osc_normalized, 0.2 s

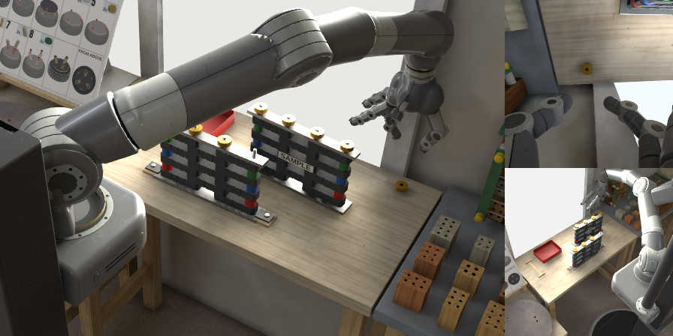R 768 -300 992, 17 0 -99, 4 100 0, 43, tips 0 -35 176, 30 120 161, 0 31 178, -30 124 157. Base. Camera -554 -716 1975, 66 40 -63, 56 -83 6

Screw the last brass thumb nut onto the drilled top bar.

[0.014, -0.023, -0.250, -0.002, 0.007, 0.018, 0.43, 0.000, 0.000, 0.000, 0.000, 0.018, -0.011, 0.000, 0.000, 0.000, 0.000, 0.000, 0.000, 0.000, 0.000, 0.000]
